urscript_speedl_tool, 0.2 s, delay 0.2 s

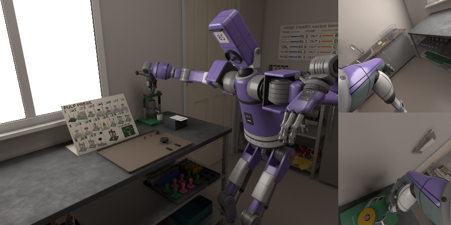R -147 383 1815, 0 100 0, 24 0 97, 28, tips 12 24 125, 24 67 125, 5 66 125, -10 43 56. L 370 290 686, 0 100 0, 84 0 55, 96, tips 15 12 123, 21 -106 124, 4 -106 125, -13 -107 122. Base. Camera 611, -1 29 96, 100 3 0

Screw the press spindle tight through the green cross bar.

speedl(in_tool([0.001, 0.001, 0.003, 0.00, -0.02, -1.11]), a=5) # right
rq_move(168) # right
set_thumb([0.000, -0.007, 0.000]) # right
set_index([0.000, 0.000, 0.000]) # right
set_middle([0.000, 0.005, 0.001]) # right
set_ring([0.000, 0.000, 0.000]) # right
speedl(in_tool([0.000, 0.000, 0.000, 0.00, 0.00, 0.00]), a=5) # left
rq_move(0) # left
set_thumb([0.000, 0.000, 0.000]) # left
set_index([0.000, 0.000, 0.000]) # left
set_middle([0.000, 0.000, 0.000]) # left
set_ring([0.000, 0.000, 0.000]) # left
set_base([0.000, 0.000, 0.00])
